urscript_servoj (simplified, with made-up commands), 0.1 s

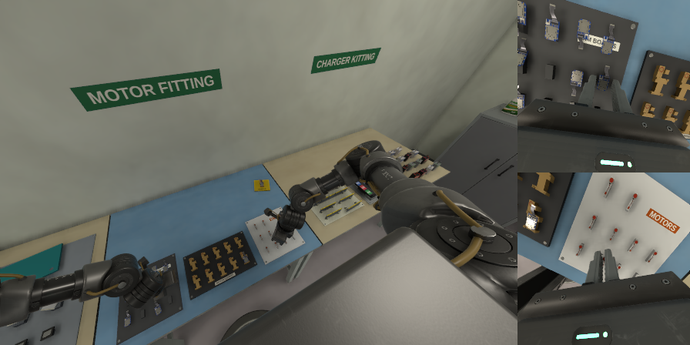R joints 65 45 -116 111 -37 -35 100, 395 -253 49, 18 16 -97, 66 -75 0, 6. L joints 66 28 -121 102 -43 -46 -25, 434 208 21, 31 1 -95, 0 -100 0, 28. Torso joints 904. Base. Camera 123 -36 797, 63 -31 -71, -44 -90 0
right: servoj([1.1402, 0.7783, -2.0323, 1.9372, -0.6435, -0.6069, 1.7413])
right: rq_move(241)
left: servoj([1.1492, 0.4920, -2.1118, 1.7837, -0.7502, -0.8000, -0.4393])
left: rq_move(190)
set_torso([0.904])
set_base([0.000, 0.000, 0.0000])

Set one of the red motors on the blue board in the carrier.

right: servoj([1.1526, 0.6341, -2.0285, 1.9174, -0.7136, -0.6352, 1.8558])
left: servoj([1.1505, 0.4925, -2.1111, 1.7863, -0.7527, -0.8008, -0.4369])
set_base([0.000, 0.000, -0.0001])
